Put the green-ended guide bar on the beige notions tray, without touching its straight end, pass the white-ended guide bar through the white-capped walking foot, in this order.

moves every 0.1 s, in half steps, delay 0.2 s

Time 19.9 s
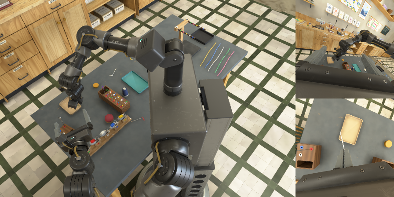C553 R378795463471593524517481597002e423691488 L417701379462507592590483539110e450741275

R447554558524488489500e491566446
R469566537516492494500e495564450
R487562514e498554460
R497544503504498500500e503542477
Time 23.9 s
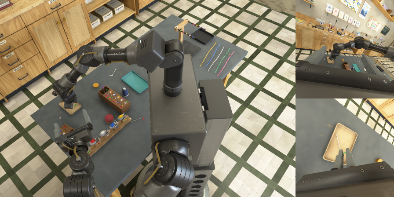C553 R367810478476589540509461592010e421708478 L416701379462507592590483539110e450741275

R559450571471546527500
R562456573471548527500
R562458573470550524500
R562462574471550522500
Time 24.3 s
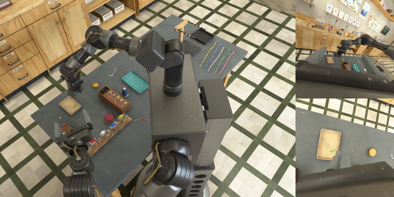C553 R378797492470590532542483589026e436698508 L417701379462507592591483539110e450741275

R563470575471550518500
R565480576470552515500e599482579
R568488579469554511500
R567496577473554508500
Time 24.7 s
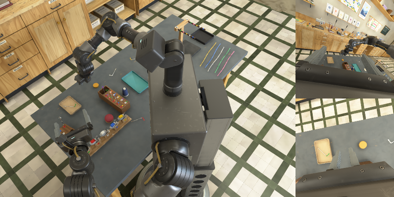C553 R388790504467591525567504574026e450696523 L417701379462507592591483539110e450741275

R569504578474556504500
R569514578476556500500
R570520580477558497500
R569526578479556493500
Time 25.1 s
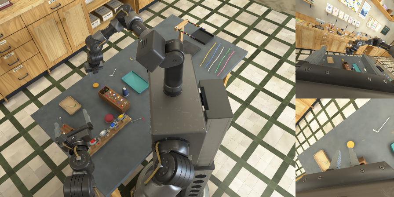C553 R402789519469593520588520543026e468694534 L417701379462507592591483539110e450741275

R571532578482558492500
R570536576482558490500
R565540572483554488500
R551552554479542482500
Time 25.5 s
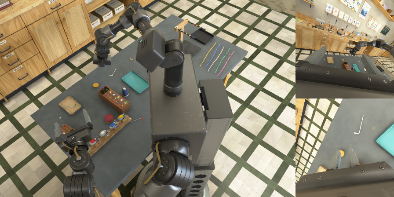C553 R415794535479597516598521503026e479694539 L417701379462507592590483539110e450741275

R531566533478526480500
R512560514480512481500
R502546505484504487500
R500522500492500492500
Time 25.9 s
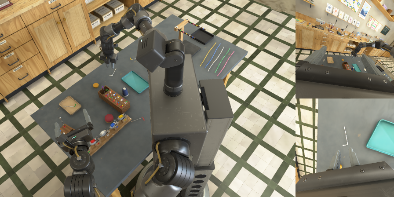C553 R425804546493600507596509472026e479698538 L417701379462507592590483539110e450741275

hold
hold
hold
hold
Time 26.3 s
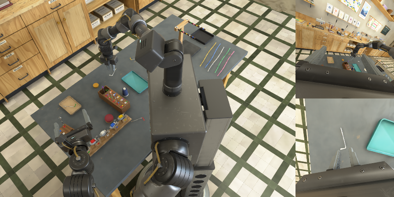C553 R426810546500600500595500470026e473701535 L416701379462507592590483539110e449741275

hold
hold
R498500499
hold
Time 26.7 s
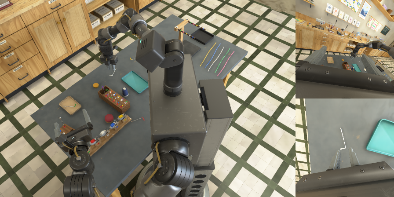C553 R426810546500600500595500470026e473701535 L416701379462507592590483539110e450741275

hold
hold
R501512503498500499492
R505524504
R506540507e483516488
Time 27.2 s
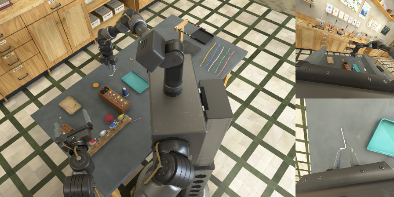C553 R426810546500600500595500470026e472701535 L417701379462507592590483539110e450741275

R506546507
R503542503
R502532501
R500520500
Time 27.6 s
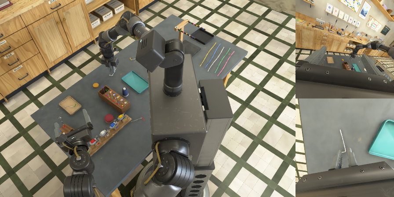C553 R426818547500600499595499470018e469706533 L417701379462507592590483539110e450741275

R500512500
R502508501
R500506500
R500504500
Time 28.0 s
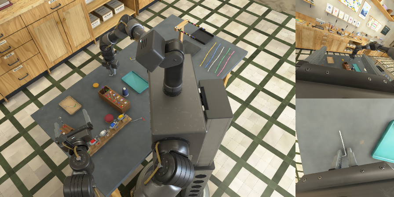C553 R427822547500600499595500470018e468708532 L417701379462507592590483539110e450741275

R500504500
hold
hold
hold
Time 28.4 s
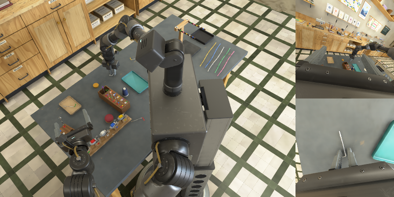C553 R427823548500600500595500470017e468709531 L417701379462507592590483539110e450741275

R500500500
hold
hold
hold
R500498500
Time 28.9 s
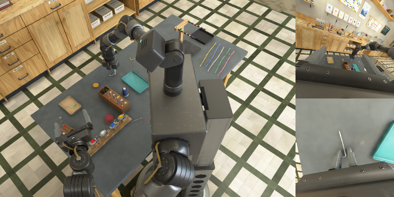C553 R427822548500600500595500470018e468709531 L417701379462507592590483539110e450741275

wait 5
R501498498
hold
hold
hold
R502500501
hold
hold
R500500500
hold
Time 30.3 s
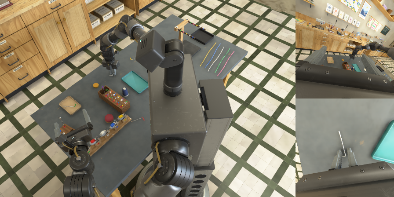C553 R427822548500600500595500470018e468708532 L417701379462507592590483539110e450741275

hold
hold
R500502500
hold
hold
hold
R500498500
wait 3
R501500498500500500482
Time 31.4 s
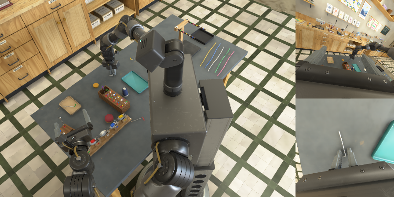C553 R427822548500600500595500470018e468708532 L417701379462507592590483539110e450741275

hold
hold
hold
hold
hold
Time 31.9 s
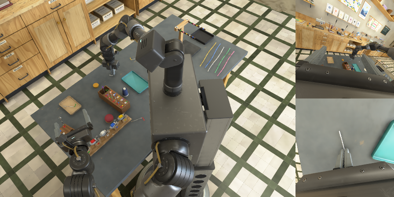C553 R427822547500600500595500470002e468708532 L417701379462507592590483539110e450741275

R500484500
R500464500
R498438495499498502500
R497422486501496503500
R495414465502492505500
R490414441503488508500
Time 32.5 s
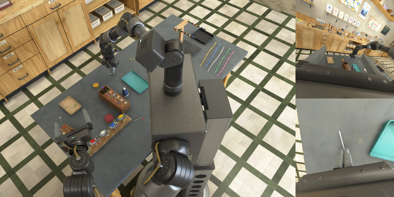C553 R427817547500600500596500470002e470704534 L416701379462507592590483539110e450741275

R488420421503482512500
R482426410505478513500
R485430404507478514500
R483430403507478514500
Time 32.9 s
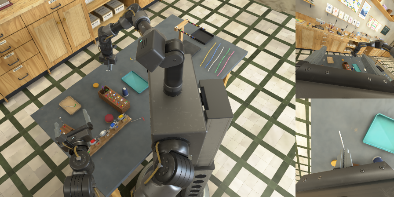C553 R425800538494600502597506478002e479696539 L417701379462507592591483539110e450741275

R483430403507478514500
R483432403507476514500
R485436404510478513500e471482492 Le500502500
R486438400508478512500e456480486
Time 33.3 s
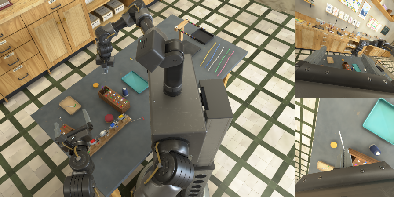C553 R421785517482598506598518495002e482692540 L417701379462507592590483539110e450741275

R489442395509476510500
R495450391508476508500
R497460385508476508500e408476456
R502472383507476505500e391458440
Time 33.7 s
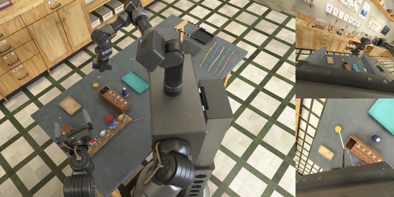C553 R419774500474596508596525509002e475689537 L417701379462507592590483539110e450742275

R507480383506474502500e380442420
R511488383506474501500e375430401
R518500382505476498500e374442383
R522510383504476495500e384466374
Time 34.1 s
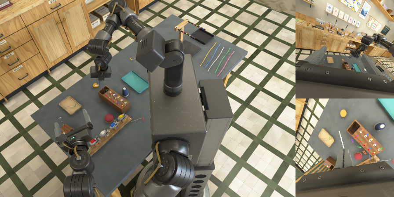C553 R419768478469595508592528526002e455682527 L417701379462507592590483539110e450742275

R526520383501476492500e399494376
R527528386499476491500e414512376
R530534389498478490500
R534542391498478490500
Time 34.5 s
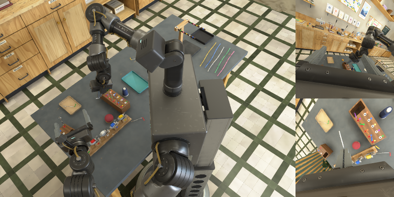C553 R423769455470595506587525542002e432674503 L417701379462507592590483539110e450742275

R535544393498478490500
R534546391496478489500
R534546391495478491500
R535544393495478491500e481548398
